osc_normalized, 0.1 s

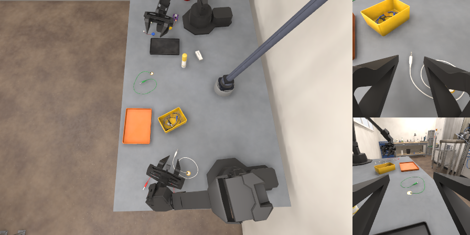R 340 -262 144, 34 94 -6, 94 -34 4, 66. L 311 353 68, -38 -69 -62, -88 48 0, 38. Camera 316 414 847, -5 -31 -95, -99 11 2

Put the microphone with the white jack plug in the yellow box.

[0.000, 0.000, 0.000, 0.000, 0.000, 0.000, -1.00, -0.004, -0.015, -0.035, 0.023, -0.014, 0.002, 0.10]
